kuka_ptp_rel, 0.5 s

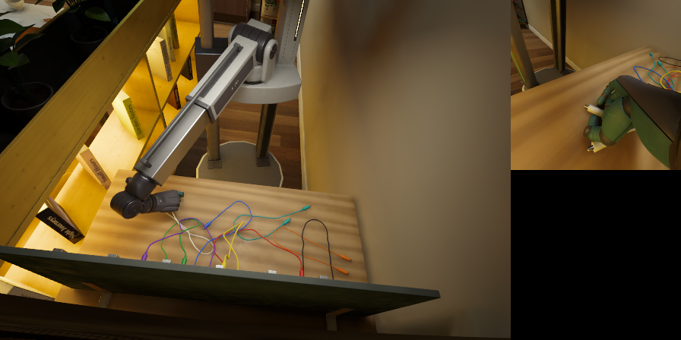R joints 38 74 260 10 -115 -133, 504 -346 0, -35 -8 -93, -23 97 0, 9, tips 17 28 104, 18 67 105, 6 36 87, -8 32 78, -18 32 70. Torso joints 705. Base. Camera 1011 -161 899, -57 15 -81, 12 99 9

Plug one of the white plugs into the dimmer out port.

PTP_REL {A1 -0.03, A2 -0.49, A3 2.8, A4 -0.22, A5 -0.06, A6 0.19}
